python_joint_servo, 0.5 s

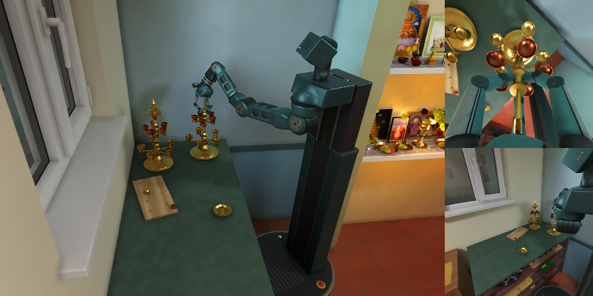R joints 76 75 54 36 -105 134, 286 -563 283, 0 1 -100, -97 23 0, 19, tips 0 -19 152, 15 9 152, -15 9 152. Torso joints 561. Base. Camera 948 925 1019, -40 -76 -51, -89 45 3
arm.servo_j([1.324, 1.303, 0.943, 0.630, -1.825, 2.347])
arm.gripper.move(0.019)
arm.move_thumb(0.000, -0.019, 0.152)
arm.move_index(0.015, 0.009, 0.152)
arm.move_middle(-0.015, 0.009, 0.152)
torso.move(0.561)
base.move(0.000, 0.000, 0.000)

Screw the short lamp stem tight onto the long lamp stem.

arm.servo_j([1.254, 1.200, 1.206, 0.191, -1.731, 2.939])
arm.gripper.move(0.023)
arm.move_thumb(0.000, -0.021, 0.152)
arm.move_index(0.016, 0.010, 0.152)
arm.move_middle(-0.017, 0.010, 0.152)
